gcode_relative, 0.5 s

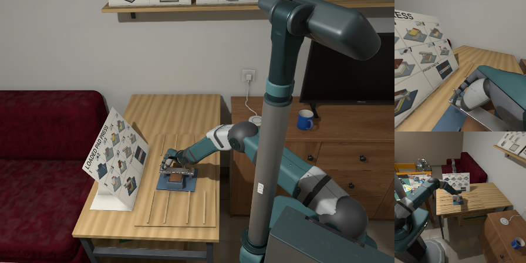R 160 755 93, -39 45 -80, 75 66 0, 2, tips 17 33 124, 16 56 125, 6 45 63. Base. Camera -526 -1 1099, 61 48 -63, 59 -80 -4

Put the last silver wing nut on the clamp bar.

G91 G1 X0.0 Y0.2 Z-0.7 A0.0 B0.0 C0.0 S5.7
M100 (thumb) -1.3 -18.7 4.9
M100 (index) -2.6 18.8 6.1
